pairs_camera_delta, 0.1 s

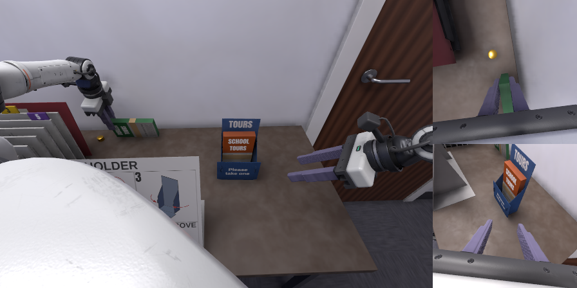R 219 64 522, -54 24 80, 59 -58 57, 60. L -422 -81 797, -7 56 83, 0 -83 56, 22. Base. Head 40 45. Camera 1343, 0 -71 -71

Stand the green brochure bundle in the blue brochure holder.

R: position x=+0 y=+0 z=+0 rotation rx=+0.1 ry=+0.0 rz=-0.1 | L: position x=+1 y=-2 z=-2 grip=-22 | base forward=+0 left=+0 turn_left=+0.0
